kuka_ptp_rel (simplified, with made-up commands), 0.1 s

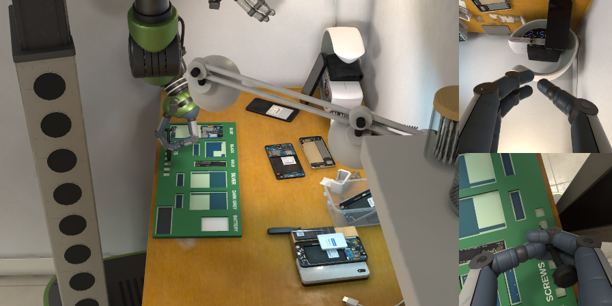R joints -79 1 65 -30 -101 -86, 150 -8 42, -27 -44 -86, -91 41 8, 0, tips 0 4 125, 12 -1 128, -12 4 128. L joints -18 -31 128 -46 -57 -60, 438 165 302, 71 -29 -64, 35 94 -4, 4, tips 0 11 146, 12 -10 147, -12 -10 147. Torso joints 792. Base. Camera -116 -1398 1054, 23 78 -58, 96 -28 0

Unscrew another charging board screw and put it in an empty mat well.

R: PTP_REL {A1 0.05, A2 -0.09, A3 0.29, A4 -0.05, A5 -0.15, A6 -0.15}
L: GRIP(4.6)
